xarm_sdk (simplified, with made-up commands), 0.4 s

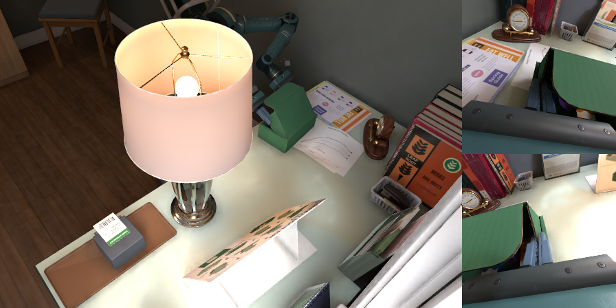R 520 -16 114, 90 0 -44, 0 -100 -1, 2. L 516 186 114, 90 3 -44, 3 -100 1, 2. Base. Camera 1081 -970 1136, -41 52 -75, 75 66 5
right.set_servo_cartesian([520.1, -15.8, 113.9, -179.1, -64.1, -1.0])
right.set_gripper_position(18)
left.set_servo_cartesian([516.4, 186.1, 114.0, 178.4, -64.2, 3.4])
left.set_gripper_position(15)
base.move(0.0, 0.0, 0.0)

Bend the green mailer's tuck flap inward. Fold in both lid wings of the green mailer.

right.set_servo_cartesian([519.7, -15.3, 114.7, -178.4, -63.9, -1.2])
right.set_gripper_position(0)
left.set_servo_cartesian([485.5, 198.3, 131.6, 184.1, -61.0, -3.4])
left.set_gripper_position(188)
base.move(0.0, 0.1, 0.0)
